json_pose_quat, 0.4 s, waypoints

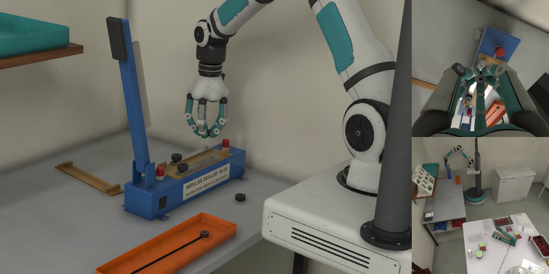R 616 -164 930, 1 0 -100, -86 51 0, 19, tips 0 -16 146, 16 -5 145, 11 14 146, -10 15 146, -17 -6 146. Base. Camera -454 1107 1498, 61 -72 -33, -75 -66 5
{"arm": {"position": [0.616, -0.164, 0.930], "rotation": [0.003, -0.494, 0.869, -0.001], "gripper": 0.019, "thumb": [0.000, -0.016, 0.146], "index": [0.016, -0.005, 0.145], "middle": [0.011, 0.014, 0.146], "ring": [-0.010, 0.015, 0.146], "little": [-0.017, -0.006, 0.146]}, "base": [0.000, 0.000, 0.000]}

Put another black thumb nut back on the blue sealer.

{"arm": {"position": [0.615, -0.164, 0.929], "rotation": [0.002, -0.502, 0.865, -0.001], "gripper": 0.004, "thumb": [0.000, -0.007, 0.141], "index": [0.003, -0.002, 0.138], "middle": [0.000, 0.003, 0.138], "ring": [-0.001, 0.002, 0.137], "little": [-0.005, 0.001, 0.139]}}
